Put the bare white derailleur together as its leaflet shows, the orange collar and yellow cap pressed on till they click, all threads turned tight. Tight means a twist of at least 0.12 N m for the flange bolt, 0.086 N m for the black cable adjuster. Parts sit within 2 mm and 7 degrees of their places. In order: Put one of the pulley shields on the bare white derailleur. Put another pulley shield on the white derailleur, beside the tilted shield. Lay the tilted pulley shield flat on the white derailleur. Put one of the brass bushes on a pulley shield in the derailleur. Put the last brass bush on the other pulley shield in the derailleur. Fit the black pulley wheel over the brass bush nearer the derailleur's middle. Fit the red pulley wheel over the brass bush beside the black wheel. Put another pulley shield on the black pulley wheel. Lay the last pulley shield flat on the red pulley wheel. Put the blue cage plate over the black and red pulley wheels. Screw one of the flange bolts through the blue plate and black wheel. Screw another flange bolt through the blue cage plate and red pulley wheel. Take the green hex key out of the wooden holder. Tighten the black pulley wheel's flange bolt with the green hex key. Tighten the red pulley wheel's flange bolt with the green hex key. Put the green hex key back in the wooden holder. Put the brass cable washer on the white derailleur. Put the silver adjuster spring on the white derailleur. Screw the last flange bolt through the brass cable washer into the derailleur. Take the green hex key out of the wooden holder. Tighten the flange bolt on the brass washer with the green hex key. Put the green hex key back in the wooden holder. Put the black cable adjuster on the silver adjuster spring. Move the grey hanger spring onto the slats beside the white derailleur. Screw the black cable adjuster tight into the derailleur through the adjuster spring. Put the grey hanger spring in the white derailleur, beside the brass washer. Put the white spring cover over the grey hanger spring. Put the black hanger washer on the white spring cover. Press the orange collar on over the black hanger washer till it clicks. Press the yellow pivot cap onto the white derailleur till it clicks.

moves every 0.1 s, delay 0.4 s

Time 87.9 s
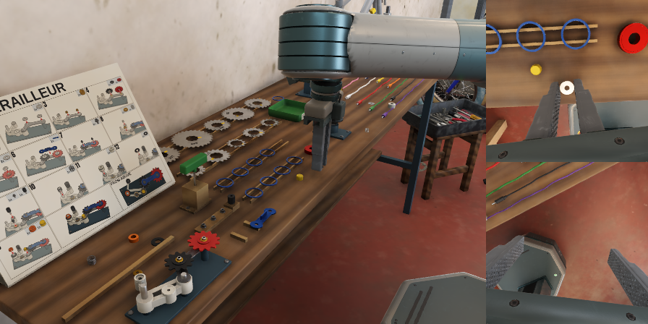C527 R679578637500600500593500537128e756546636 L546627496500600500548500588021e526535417

L471485462
L464485454500501500500
L461486449
L459486447500502500500e528505447
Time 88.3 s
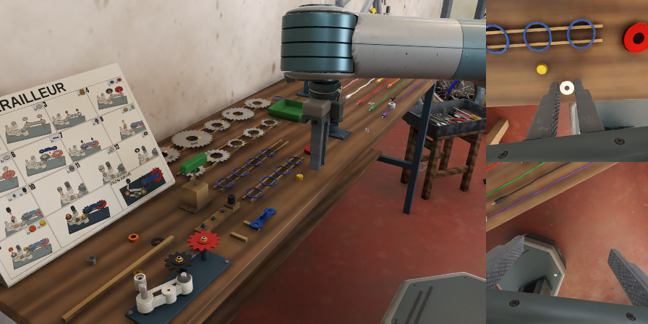C527 R679578637500600500593500537128e756546636 L543625492500600500549500587021e528534411

L458486446
L458485446499502501500
L458485446
L458486446499501501500
